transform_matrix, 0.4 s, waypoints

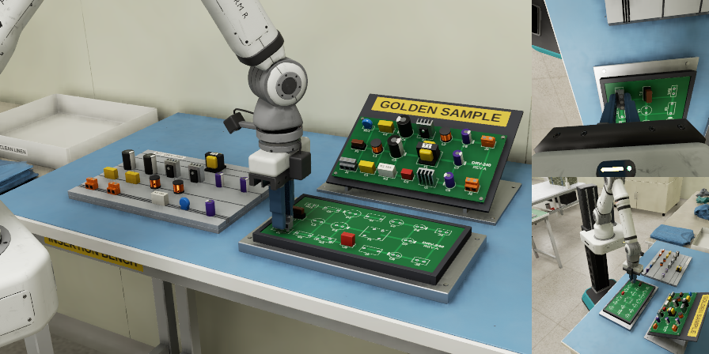R 536 -81 52, 0 0 -100, 92 40 0, 13. Base. Camera -53 -915 553, 51 76 -39, 82 -57 -5
matrix: -0.402 0.916 -0.005 0.536 0.916 0.402 0.005 -0.081 0.006 -0.003 -1.000 0.052; gripper: 0.013
base: 0.000 0.000 0.000

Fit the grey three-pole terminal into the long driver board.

matrix: -0.402 0.916 -0.005 0.535 0.916 0.402 0.005 -0.081 0.006 -0.002 -1.000 0.048; gripper: 0.000
